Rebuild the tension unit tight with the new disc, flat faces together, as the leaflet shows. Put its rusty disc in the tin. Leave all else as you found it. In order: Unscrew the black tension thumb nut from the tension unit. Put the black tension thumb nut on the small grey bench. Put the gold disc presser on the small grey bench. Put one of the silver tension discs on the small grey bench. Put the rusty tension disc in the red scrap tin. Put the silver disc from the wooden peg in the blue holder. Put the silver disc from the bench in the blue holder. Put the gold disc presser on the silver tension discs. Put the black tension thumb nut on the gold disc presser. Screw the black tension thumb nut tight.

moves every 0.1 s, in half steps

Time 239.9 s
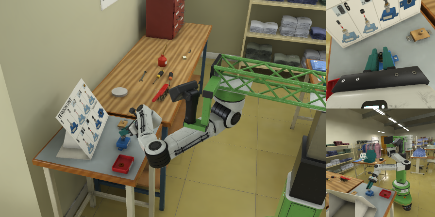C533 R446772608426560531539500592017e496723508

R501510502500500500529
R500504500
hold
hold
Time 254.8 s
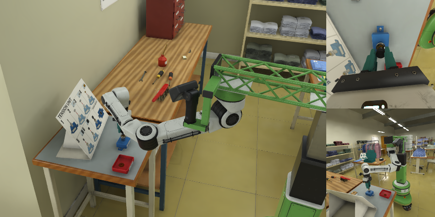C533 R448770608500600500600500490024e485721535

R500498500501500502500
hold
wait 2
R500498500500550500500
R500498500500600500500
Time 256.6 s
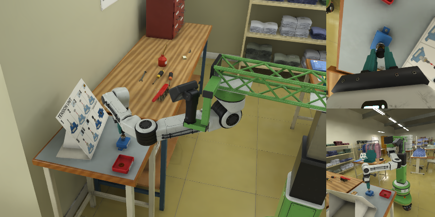C533 R448770607500600500403500476024e484713533

R501498502500622500500
R501498502500622500500e498490501
R501498502500622500500
R501498502500622500500
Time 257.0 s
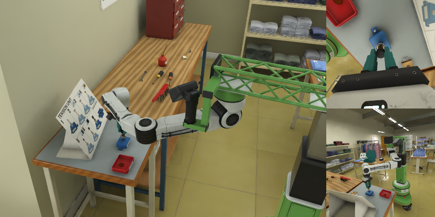C533 R448770607500600500420500561024e484711533

R501498502500622500500e500492500
R501498502500622500500
R503498501500622500500e498490501
R503498501500622500500
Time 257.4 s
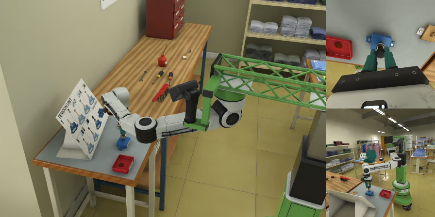C533 R448770607500600500497500600024e484710533

R502498499500622500500e498490501
R502498499500614500510
R502498499498572501507
hold
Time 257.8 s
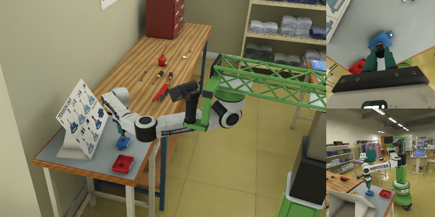C533 R448770607500600500566500575024e484709533

R502498499500504500500
hold
hold
R500500500
hold
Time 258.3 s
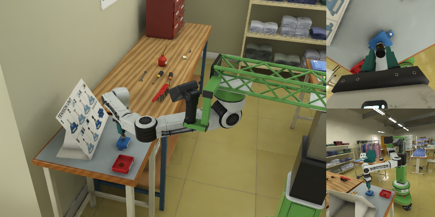C533 R449770607500600500568500574031e484709533

hold
R500500500500450500500
R500500500500400500500e499500503
R500500500500380500500
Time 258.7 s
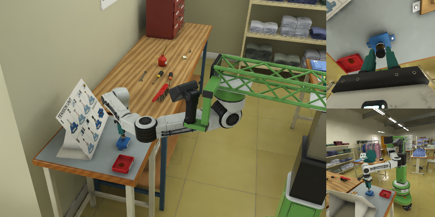C533 R448770607500600500528500596031e484709533

R500498500500380500500
R502500499500380500500e500504500
R502498499500378500500
R500498500500378500500
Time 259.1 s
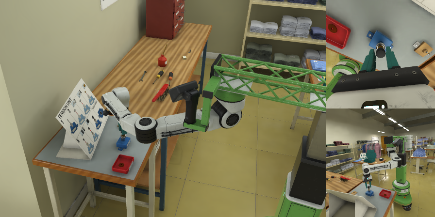C533 R449770607500600500443500582031e484710533

R500500500500378500500e501508502
R500500500500378500500
R500498500500378500500e499502503
R500500500500378500500
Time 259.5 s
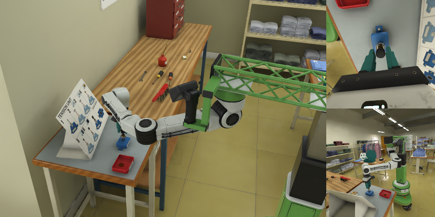C533 R448770607500600500400500507031e484712533

R500498500500378500500
R503500501502380499500e501510502
R500500500500380500500
R500500500500378500500
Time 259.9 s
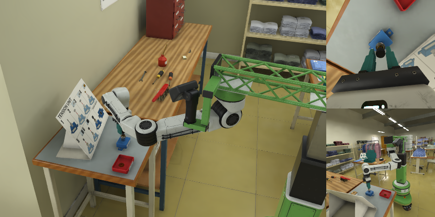C533 R448770607500600500432500427031e484714533

R500500500500378500500e501508502
R500498500500378500500
R500498500500378500500
R503500501500378500500e503514501
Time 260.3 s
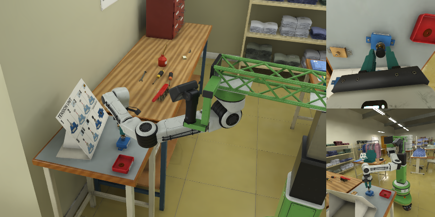C533 R448770607500600500515500401031e485717533

R503500501500380500500
R500498500500380500500e503512501
R500500500500378500500
R500498500500378500500e503512501
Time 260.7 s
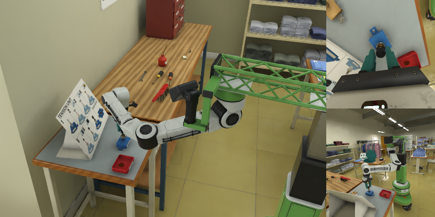C533 R448770607500600500586500449031e485720534

R500500500500386500482
R500498500500428500500
R500500500500474500500
R502500499501496502500
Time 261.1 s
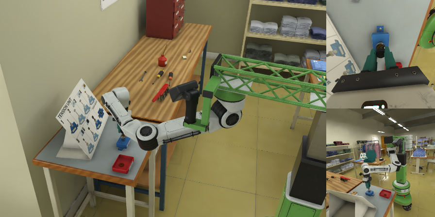C533 R448770608500600500600500490024e485722535

hold
R500500500500500500500
hold
hold
R500500500500550500500e498488496
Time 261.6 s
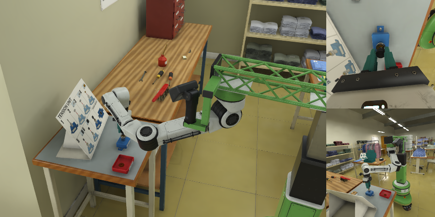C533 R448770608500600500600500490023e485722534

R500500500500600500500
R500500500500620500500
R500500500500620500500e497482497
R500500500500622500500
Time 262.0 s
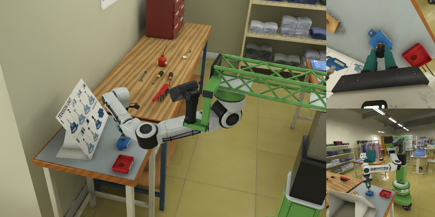C533 R449770607500600500554500416023e485719534

R500500500500622500500
R500500500500622500500e497484499
R500500500500622500500
R500500500500622500500
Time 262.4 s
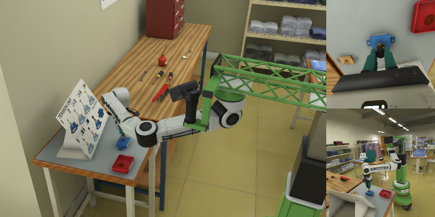C533 R449770607500600500468500405023e485716533

R500500500500622500500e497484499
R500500500500622500500
R500500500500620500500
R500500500501620502500e498492501
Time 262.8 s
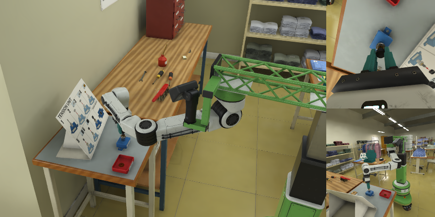C533 R448770607500600500406500465023e484714533

R501500502501622502500
R501500502500622500500e498488501
R501500502500622500500
R501500502501622502500
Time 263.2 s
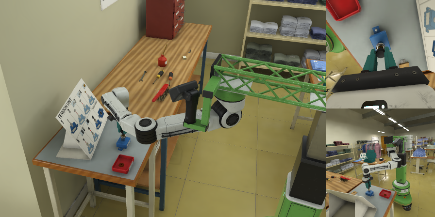C533 R448770607501600500414501551023e484711533

R501500502501622502500e499490498
R501500502501622502500
R501500502500622500500
R501500502500622500500e501496497
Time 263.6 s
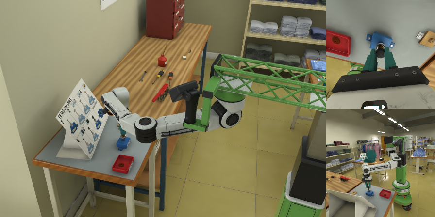C533 R448770607500600500486500599023e484710533

R503500501500622500500
R502500499500622500500e499488498
R502500499500614500510
R502500499500572500508
